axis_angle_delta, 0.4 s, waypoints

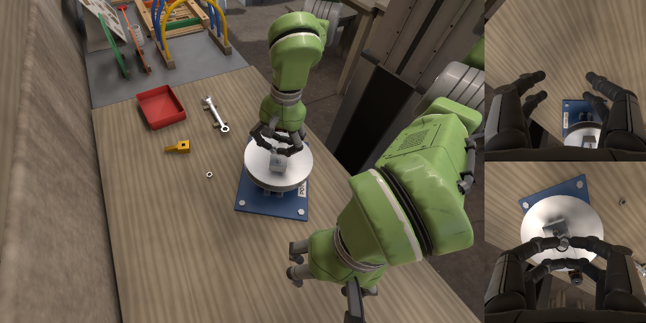R 375 37 965, 0 0 -100, 57 -82 0, 12, tips 19 -14 130, 18 14 131, -18 6 130, -18 -6 130. L 469 317 976, 0 0 -100, 78 -63 0, 62, tips 18 39 147, 18 -39 146, -18 -39 146, -18 39 146. Base. Camera 631 332 1416, -29 -52 -80, -88 48 0

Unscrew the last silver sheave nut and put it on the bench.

right position: 5.4 -10.6 -1.6; rotation: 0.00 0.00 -1.00 18.1; gripper: 0.0; thumb: 0.0 0.6 -0.3; index: 0.0 -0.8 -0.5; middle: 0.0 -0.8 -0.4; ring: 0.0 0.8 -0.4
left position: 0.0 -0.1 0.0; rotation: 1.00 -0.02 -0.02 0.1; gripper: 6.2; thumb: 0.0 0.0 0.0; index: 0.0 0.0 0.0; middle: 0.0 0.0 0.0; ring: 0.0 0.0 0.0
base: 0.0 0.0 0.0
